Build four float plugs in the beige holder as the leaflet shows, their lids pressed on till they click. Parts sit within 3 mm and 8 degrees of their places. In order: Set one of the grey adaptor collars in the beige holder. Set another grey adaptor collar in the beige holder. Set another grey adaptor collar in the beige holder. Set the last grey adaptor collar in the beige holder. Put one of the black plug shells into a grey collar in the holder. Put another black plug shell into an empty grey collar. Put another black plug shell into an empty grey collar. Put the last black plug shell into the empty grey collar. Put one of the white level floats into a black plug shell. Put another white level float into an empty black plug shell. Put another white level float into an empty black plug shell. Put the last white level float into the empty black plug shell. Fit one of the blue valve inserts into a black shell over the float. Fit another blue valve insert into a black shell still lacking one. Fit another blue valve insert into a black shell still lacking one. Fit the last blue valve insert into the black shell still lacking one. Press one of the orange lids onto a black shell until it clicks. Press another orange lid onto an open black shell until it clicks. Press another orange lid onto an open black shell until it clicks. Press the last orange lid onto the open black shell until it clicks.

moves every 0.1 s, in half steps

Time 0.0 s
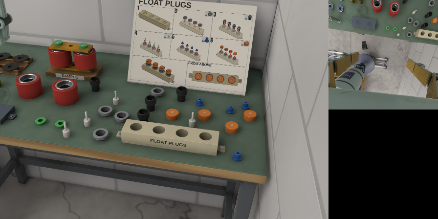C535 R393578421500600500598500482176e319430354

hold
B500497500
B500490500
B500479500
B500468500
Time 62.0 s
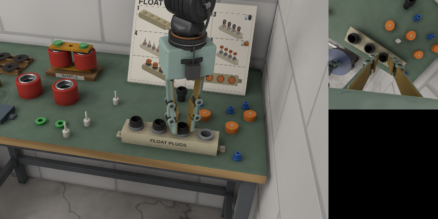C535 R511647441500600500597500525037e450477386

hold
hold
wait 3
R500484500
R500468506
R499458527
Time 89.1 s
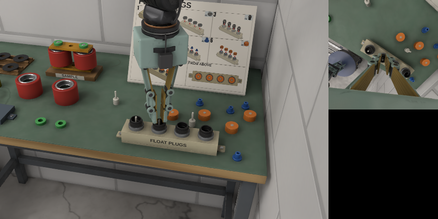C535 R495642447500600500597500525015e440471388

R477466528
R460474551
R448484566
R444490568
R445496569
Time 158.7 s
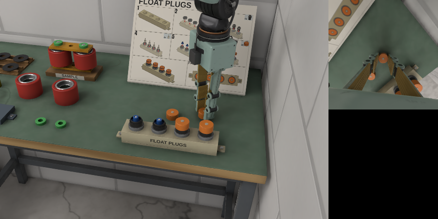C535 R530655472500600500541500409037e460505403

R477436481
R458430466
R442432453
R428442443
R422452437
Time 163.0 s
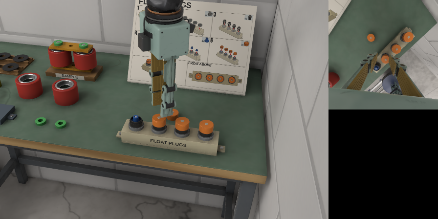C535 R497636449500600500541500409048e439469387

R523498569
R522514570
R523522569
R522528564
R520534560
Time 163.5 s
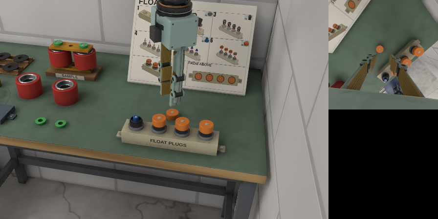C535 R503639468499600499541499409052e442481397

R515538545
R509538525
R505528510
R500516503
R500504500
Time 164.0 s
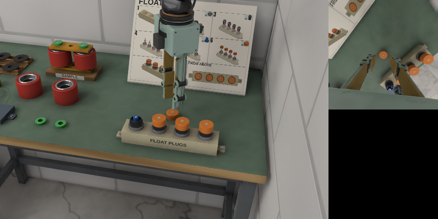C535 R505646473500600500541500409052e445489403

hold
hold
R500514500
R500530500
R500540500
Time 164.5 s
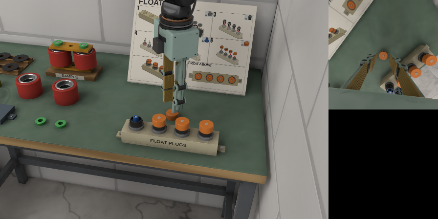C535 R505649473500600500541500409052e446490403

R500536500
R500534500
R500534500
R500524500
R500514500
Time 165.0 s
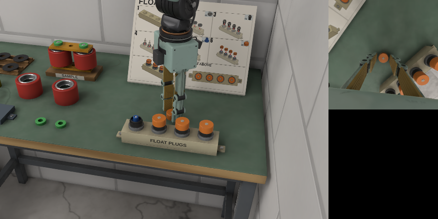C535 R505658473500600500541500409052e448495406

hold
hold
hold
R500500500500500500474
hold
hold
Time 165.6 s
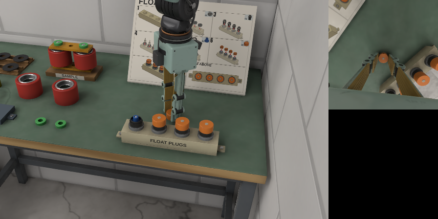C535 R505658473500600500541500409038e448495406

hold
hold
hold
R500498500
R500486500
R499470499
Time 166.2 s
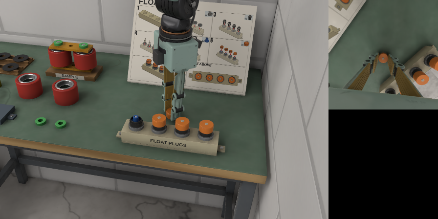C535 R505657473500600500541500409037e448494406

R491448492
R484436485
R474430472
R464436463
R452446455
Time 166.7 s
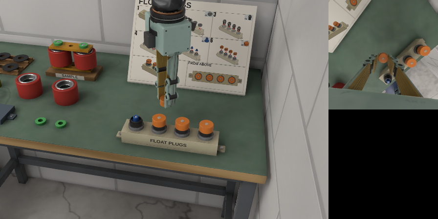C535 R499641466501600501541501409037e441481398

R445456448
R442468445
R440478441
R439490442
R442504445
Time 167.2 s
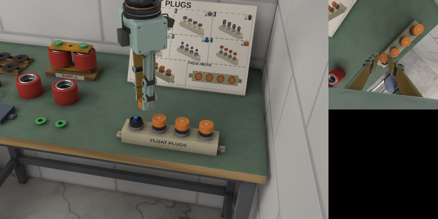C535 R483634452501600501541501409037e431466389

R458518460
R475526477
R491526492
R499516499
hold
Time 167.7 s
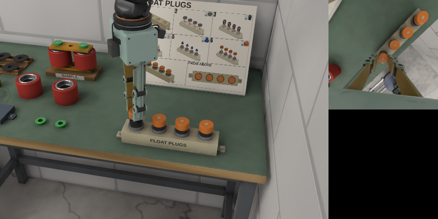C535 R479639448500600500541500409037e430465388

hold
R500500500
hold
hold
R500502500
R500506500
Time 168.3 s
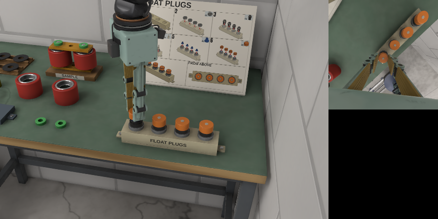C535 R479639448500600500541500409037e430465389

R500508500
R500510500
R500510500
R500510500
R500512500
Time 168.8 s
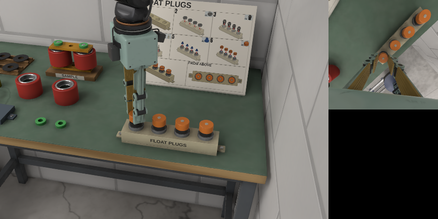C535 R479642448500600500541500409037e431466390

R500514500
R500516500
R500518500
R500522500
hold
R500516500
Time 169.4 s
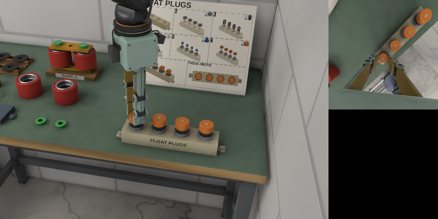C535 R479643448500600500541500409037e431467390

R500508500
R500504500
R500500500500500500511
hold
hold
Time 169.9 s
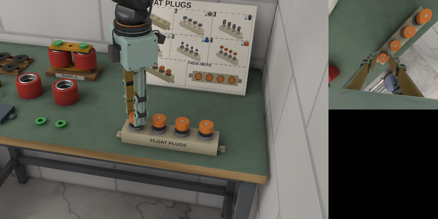C535 R479643448500600500541500409048e431467390

R500498500
hold
hold
hold
R500488500
R500470500
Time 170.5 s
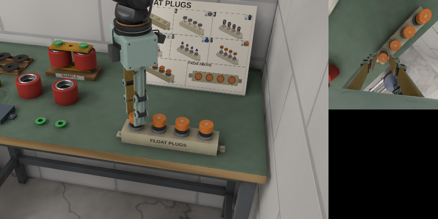C535 R479642448500600500541500409048e431466390

R497446497
R496430496500500500507
R488414486
R482406478
R477416470
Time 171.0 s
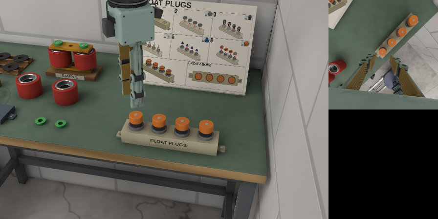C535 R476623445501600501541500409055e423455380

R478438471
R482464478
R488478483
R494490492
hold
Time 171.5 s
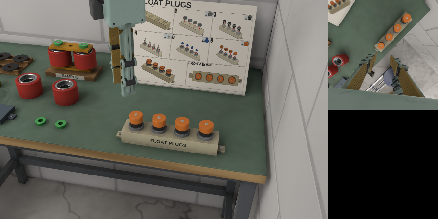C535 R472612440501600501541500409055e417448372

hold
hold
hold
hold
hold
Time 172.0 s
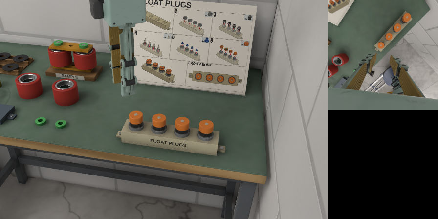C535 R472613440500600500541500409055e417448373

hold
hold
hold
hold
hold
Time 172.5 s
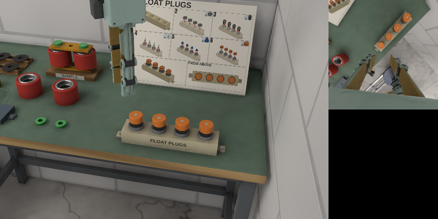C535 R472613440500600500541500409055e417448373

done
